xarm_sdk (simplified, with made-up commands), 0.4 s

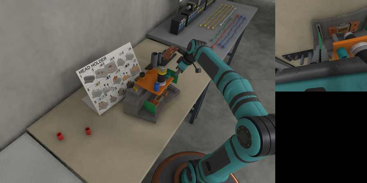R 545 -53 182, 29 20 -94, -56 83 0, 4. Base. Camera -211 488 949, 65 -24 -72, -35 -94 1
arm.set_servo_cartesian([545.2, -53.4, 182.0, 179.7, 20.5, -146.4])
arm.set_gripper_position(29)
base.move(0.0, 0.0, 0.0)

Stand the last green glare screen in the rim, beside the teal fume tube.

arm.set_servo_cartesian([544.5, -52.9, 144.2, 179.8, 20.6, -146.3])
arm.set_gripper_position(0)
base.move(0.1, 0.0, 0.0)
